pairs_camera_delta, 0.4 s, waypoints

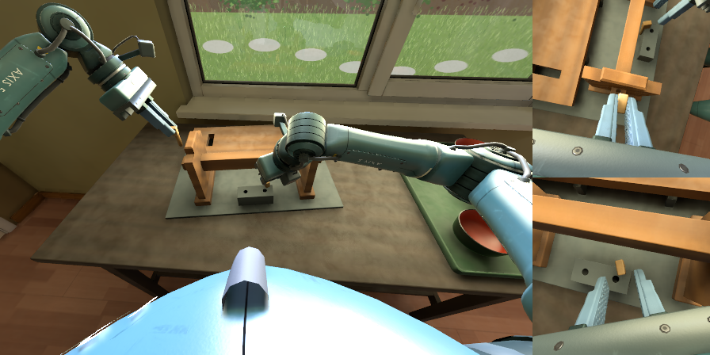R 13 -1 515, -24 31 92, 87 -34 35, 34. L -225 -114 460, 47 57 67, 8 73 -68, 11. Base. Camera 478, 0 -68 -73

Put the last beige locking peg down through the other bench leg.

R: position x=-7 y=+8 z=+23 | L: position x=+9 y=+18 z=+20 rotation rx=+0.2 ry=+0.0 rz=+0.0 grip=-11 | base forward=+0 left=+0 turn_left=+0.0
